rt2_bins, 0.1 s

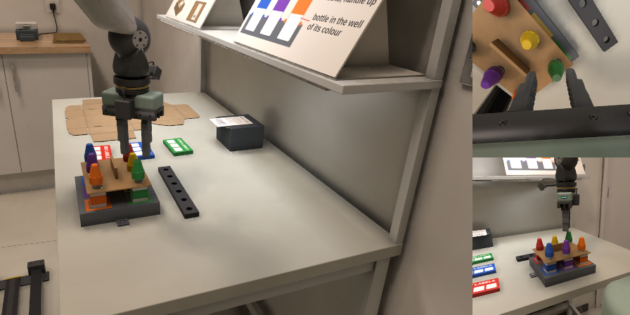R 418 109 139, 0 0 -100, 81 -59 0, 37. Base. Camera 292 -695 465, 37 84 -39, 92 -38 5

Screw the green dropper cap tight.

0 128 126 126 128 128 173 169 128 128 128
